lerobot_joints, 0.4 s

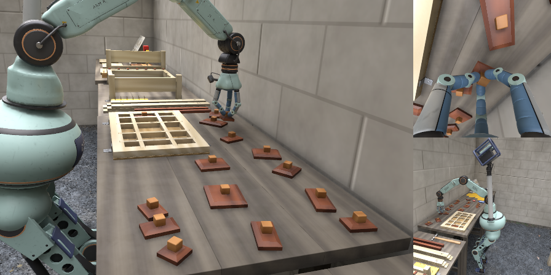R joints -10 44 77 -2 51 11, 575 99 73, 0 -1 -100, 100 0 0, 13, tips 0 -12 142, 15 5 144, -15 5 144. Torso joints 270. Base. Camera 129 -1072 388, 29 90 -32, 96 -29 4
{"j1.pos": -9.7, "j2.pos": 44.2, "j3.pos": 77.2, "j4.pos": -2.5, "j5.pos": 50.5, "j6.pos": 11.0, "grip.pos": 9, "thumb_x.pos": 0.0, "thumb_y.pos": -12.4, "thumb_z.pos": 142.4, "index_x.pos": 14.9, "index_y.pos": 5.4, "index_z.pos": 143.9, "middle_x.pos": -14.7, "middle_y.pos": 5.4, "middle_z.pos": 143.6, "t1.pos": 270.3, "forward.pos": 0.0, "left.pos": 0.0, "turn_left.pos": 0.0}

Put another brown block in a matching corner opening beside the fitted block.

{"j1.pos": -9.7, "j2.pos": 42.9, "j3.pos": 77.0, "j4.pos": -2.4, "j5.pos": 52.2, "j6.pos": 10.9, "grip.pos": 0, "thumb_x.pos": 0.0, "thumb_y.pos": 0.2, "thumb_z.pos": 135.4, "index_x.pos": -13.1, "index_y.pos": -3.6, "index_z.pos": 125.9, "middle_x.pos": 12.1, "middle_y.pos": -4.0, "middle_z.pos": 126.6, "t1.pos": 270.3, "forward.pos": -0.2, "left.pos": -0.2, "turn_left.pos": 0.0}
